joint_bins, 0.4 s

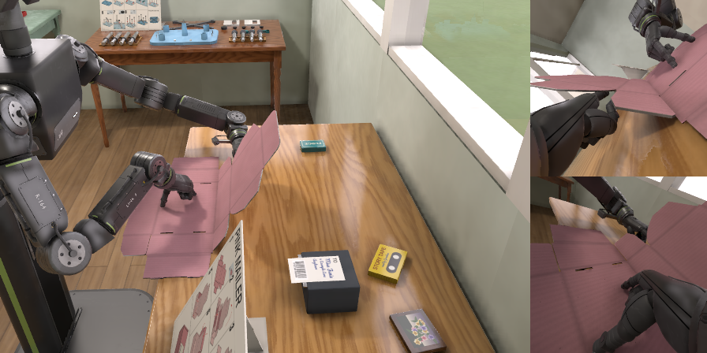R joints 17 22 -51 119 24 -73 31, 373 29 791, -15 18 -97, 83 55 -3, 61, tips 13 -10 103, 13 91 103, 5 37 62, -9 34 55, -18 33 50. L joints 42 36 -52 56 137 -64 -107, 560 162 795, 18 -58 -79, -8 79 -60, 0, tips 22 -70 73, 22 -121 82, 5 -34 54, -8 -32 49, -20 -31 46. Torso joints 699. Base. Camera 599 -1099 1567, 2 85 -53, 100 -3 -1

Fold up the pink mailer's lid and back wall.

128 128 128 128 128 128 128 197 127 128 128 128 128 128 128 128 128 128 128 128 128 128 128 129 122 119 113 140 131 147 0 128 128 128 128 128 128 128 128 128 128 128 128 128 128 128 128 128 128 128
